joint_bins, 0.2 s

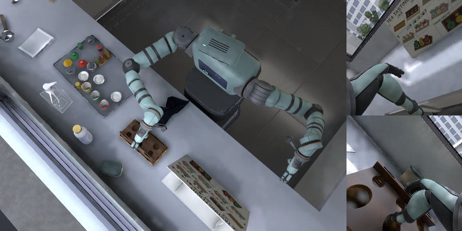R joints 84 40 -63 99 62 -96 104, 620 -43 51, 21 1 -98, 98 3 21, 51, tips 13 7 105, 18 70 105, 3 70 105. L joints -35 57 81 124 118 -109 48, 253 563 144, 0 -1 -100, -94 -34 0, 81, tips 13 10 103, 18 -89 104, 3 -89 105. Torso joints 170. Base. Camera 781 306 1479, -26 -22 -94, -68 73 2

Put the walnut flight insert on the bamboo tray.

125 128 127 130 120 131 130 115 128 128 128 128 128 128 128 128 128 128 128 128 128 128 128 128 255 128 128 128 128 128 128 128 128 128 128 128 128 128
